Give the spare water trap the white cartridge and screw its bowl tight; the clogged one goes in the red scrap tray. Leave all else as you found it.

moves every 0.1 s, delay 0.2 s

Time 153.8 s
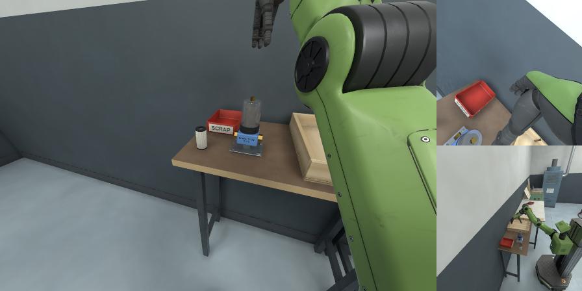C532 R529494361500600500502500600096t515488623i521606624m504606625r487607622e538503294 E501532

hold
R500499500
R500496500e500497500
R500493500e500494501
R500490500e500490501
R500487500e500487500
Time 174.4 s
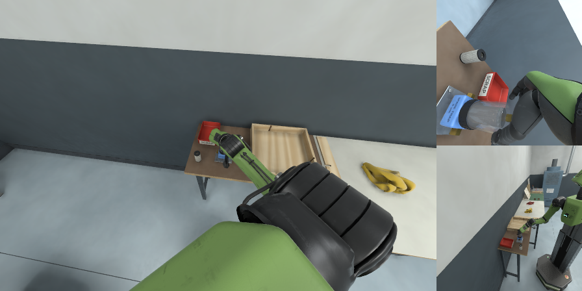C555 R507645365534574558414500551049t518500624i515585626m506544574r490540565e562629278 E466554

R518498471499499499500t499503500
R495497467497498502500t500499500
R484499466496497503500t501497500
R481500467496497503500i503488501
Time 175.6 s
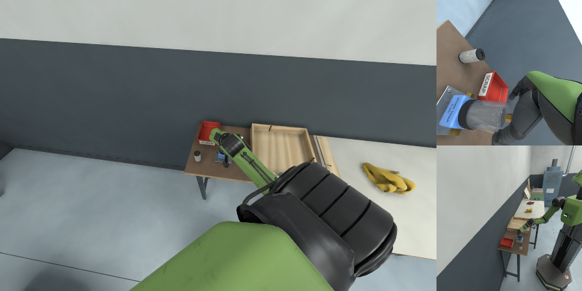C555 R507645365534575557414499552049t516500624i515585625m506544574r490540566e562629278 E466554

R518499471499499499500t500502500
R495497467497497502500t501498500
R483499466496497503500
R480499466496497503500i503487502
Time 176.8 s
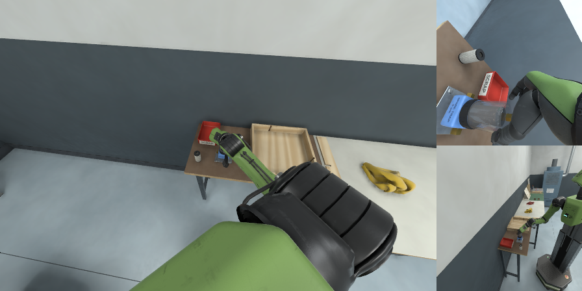C555 R507644364534575556415500553048t518501624i515585626m506544574r490540566e562629279 E466554

R518499471499499499500t499503500
R495497467497498502500t501499500
R483499466495497503500t502497500i501497500
R479499467496496503500i502487501
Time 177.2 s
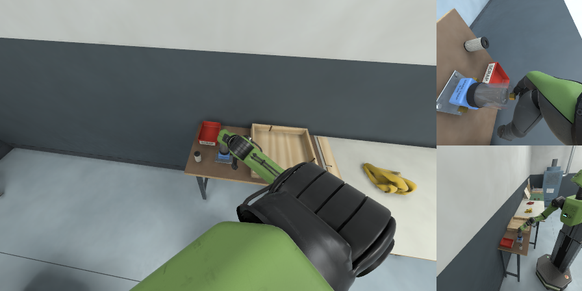C555 R516645359536574556415501553042t514511624i513594625m506544574r490540566e576623278 E466554

R471500485498497504500i501484501
R466500510499498504500t500499500i501488500
R481500528501500501500i500499500
R504501532502503498500i500503500
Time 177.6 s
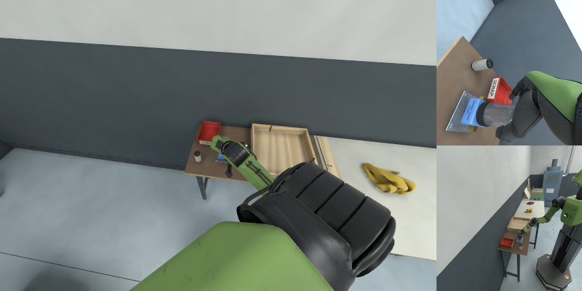C555 R508644351531578554413500550041t515509624i515585625m506544574r490540566e568629270 E466554

R516501533504504497500i500504500
R519502532504503497500t495510500
R527502513503503497500t494513500
R533500488501502497500t496511500
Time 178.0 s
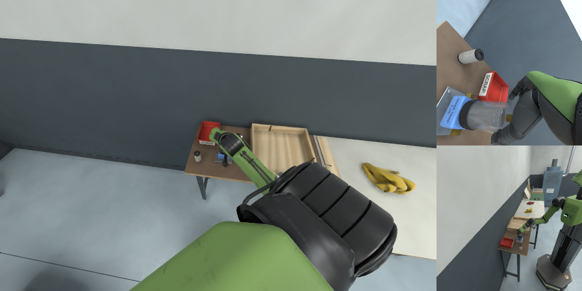C555 R507644364535576555415500553050t518499624i515585625m506544574r490540566e562629279 E466554

R517498471499499499500t499503500
R494497468497497502500t501499500
R483500466496497503500t502497501
R483499464496496503500i502487502
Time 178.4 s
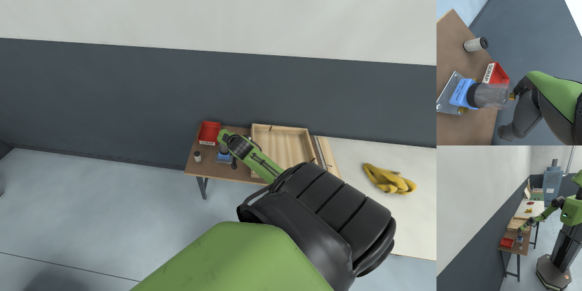C555 R516644359537575556416501554042t513511624i514593624m506544574r490540566e575623278 E466554

R491499473497498502500i502484502
Ri501487501
Ri500498500
Ri500503500
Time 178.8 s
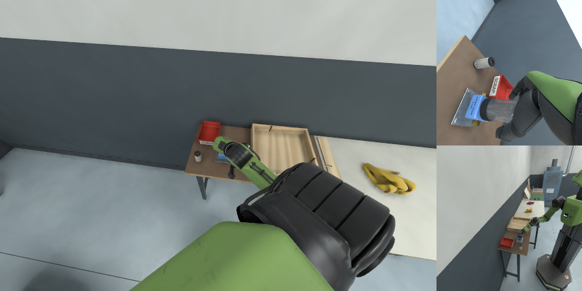C555 R511644349532578553414501551040t515508625i516583626m506544574r490540566e572627270 E466554

R495501503i499503500
R480500512500499502500i499503499
R468499523501499503500
R481499529501501501500i500501500
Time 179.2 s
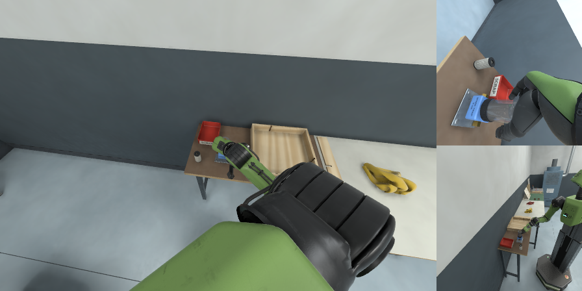C555 R509644349532579553414501551041t515508625i515585626m506544574r490540566e570628269 E466554

R505500530503503498500
R519501533504504497500t497503499
R521502533504503497500t494510500i500499500
R528502513503503497500t494514500
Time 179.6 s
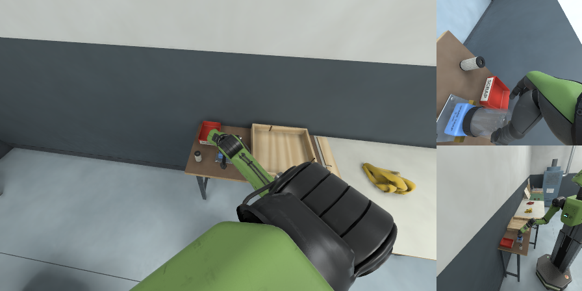C555 R506644361533577554415499553052t520498624i515586625m506544574r490540566e561631277 E466554

R533501487501502496500t497511500
R517498470499499499500t500502500
R494497467497497502500t501498500
R482499467496497503500t502497500
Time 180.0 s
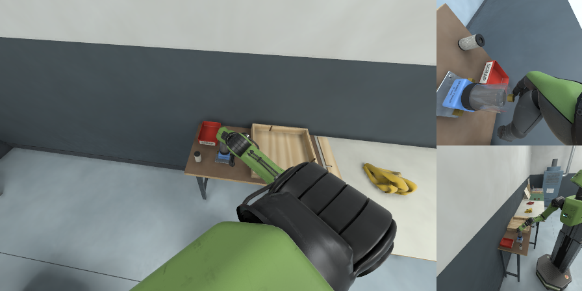C555 R517645362539574554417502556038t513511624i515586625m506544574r490540566e573624279 E466554

R479499467496496503500i503487501
R471499486497497504500i503484501
R465499512499498504500i502488501
R481500529501500501500i500499500
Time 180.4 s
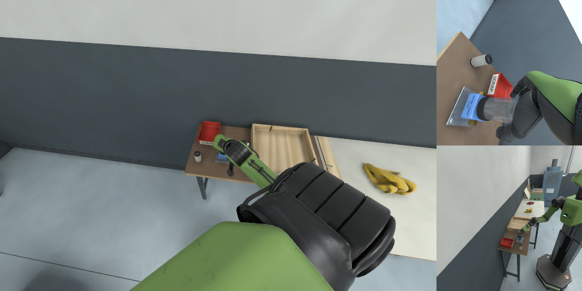C555 R510644350533579552415501552042t515509624i515587625m506544574r490540566e571627271 E466554

R505502532502503498500i499503500
R518502532504504497500i499504500
R520503532504503497500t495509501
R526503512503502497500t495512500
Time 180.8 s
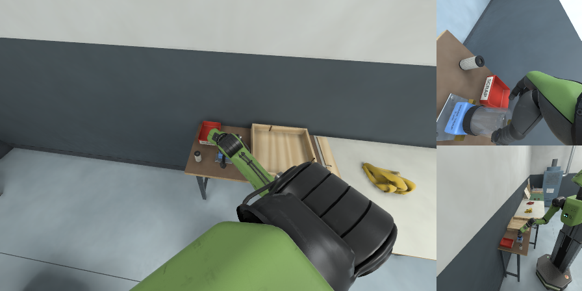C555 R506643361534578552416500555049t520499624i515584625m506544574r490540566e560630277 E466554

R531501486501502497500t497510500
R516499470499500499500t500502500
R494497472498498502500t501498500
R481500487498498503500
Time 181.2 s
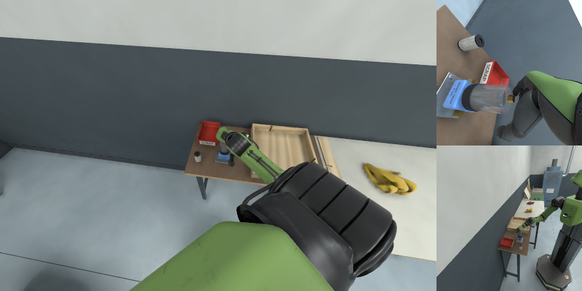C555 R517644361539575553418502557038t514511624i515585625m506544574r490540566e572624279 E466554

R479499500i502488501
R487500503500499501500t500499500i501490501
Ri500497500
Ri500501500
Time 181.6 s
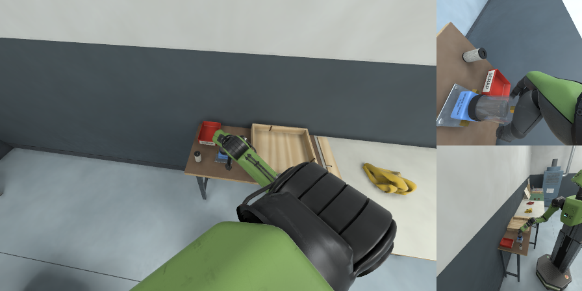C555 R510644358535578553417500555040t515509624i515585625m506544574r490540566e568627276 E466554

hold
Rt500504500i500495500
Rt500512500i500489500
Rt500505500i500495500
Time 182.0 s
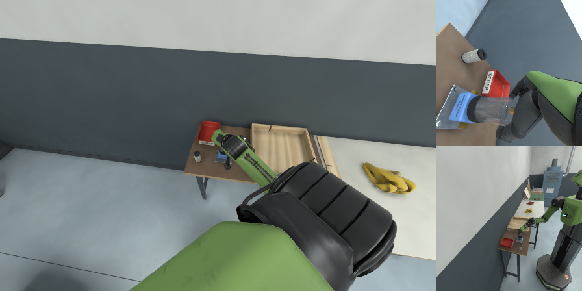C555 R510644358534578553416500555040t515508624i515584625m506544574r490540566e566628276 E466554

Rt501510499i501490499m500500497r500500498
Rt501517498i502483497r500500497
Rt501518497i502481496m500500497r500500497
Rt501521497i502478496m500500497r500500497
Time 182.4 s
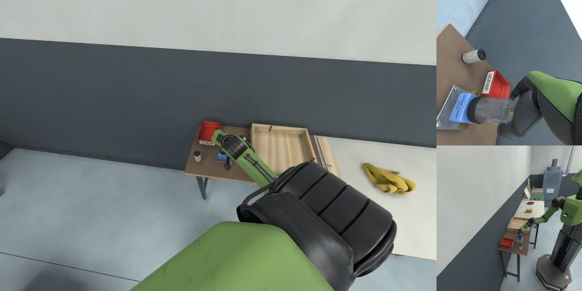C555 R510644358534578553416500555032t515515624i515579625m506544572r490540564e566628276 E466554

R500499499502497498500m500500497r500500497
R500499498504493497500m500500497r500500497
R500497498504495498500m500500497r500501497
R500495499
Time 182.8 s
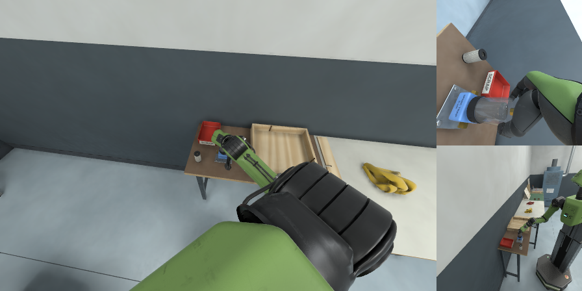C555 R510644358534576555415500553031t515515624i515578625m506544569r490540560e567628276 E466554

R499490500498504501500m500500497r500501498
R499486500496508503500
R499486500498506503500t498519496m500501497r500501498
hold
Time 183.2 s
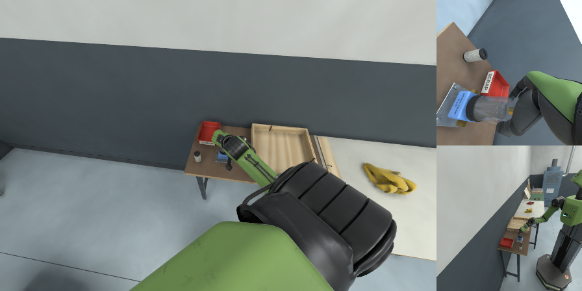C555 R510643358535576554415501553031t518516625i516579626m506544565r490542557e567628275 E466554

R500499498499501500500t500515497r500501499
R500502500t500489502i498514503m500499508r500498507
Rt500486503i498517503r500498507
Ri498513503
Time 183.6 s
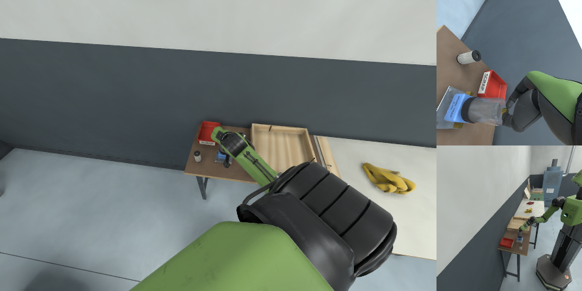C555 R509640359535578552418499557003t515534621i517560622m506545563r490542556e565628279 E466554

Rt500494501m500500502r500500505
Ri500499500m500500504
Rt500491500i501507499m500500502
Rt500488500i500510499m500500502
